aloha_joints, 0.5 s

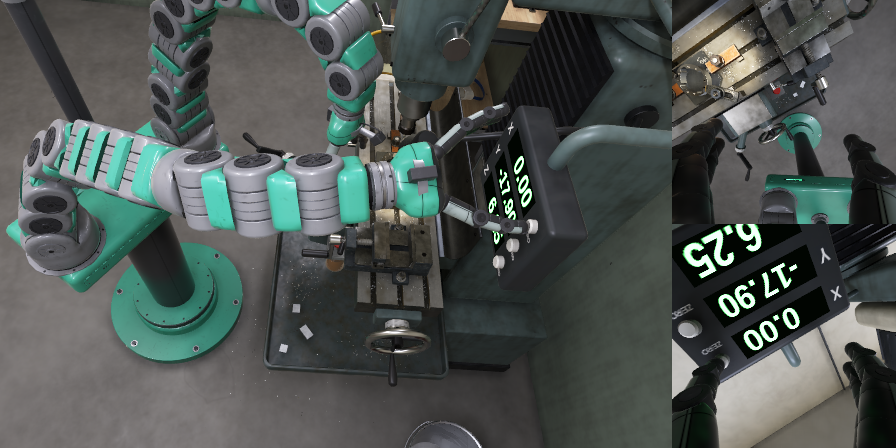R joints -52 14 23 1 34 16 -123, 857 86 1488, 72 68 9, -66 64 41, 126, tips 0 -75 145, 12 74 147, -12 74 147. L joints -2 6 1 15 -3 34 91, 559 214 1161, 0 0 -100, 0 -100 0, 126, tips 0 75 145, 12 -74 147, -12 -74 147. Camera 856 -363 1922, -24 49 -84, 82 56 9
[-0.038, 0.103, 0.023, 0.269, -0.045, 0.586, 1.587, 1.00, 0.000, 0.075, 0.145, 0.012, -0.074, 0.147, -0.012, -0.074, 0.147, -0.904, 0.241, 0.396, 0.025, 0.594, 0.277, -2.151, 1.00, 0.000, -0.075, 0.145, 0.012, 0.074, 0.147, -0.012, 0.074, 0.147]

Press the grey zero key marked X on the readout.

[-0.038, 0.103, 0.023, 0.269, -0.044, 0.586, 1.587, 1.00, 0.000, 0.075, 0.145, 0.012, -0.074, 0.147, -0.012, -0.074, 0.147, -1.001, 0.172, 0.458, 0.088, 0.502, 0.231, -2.314, 1.00, 0.000, -0.075, 0.146, 0.012, 0.074, 0.147, -0.012, 0.074, 0.147]
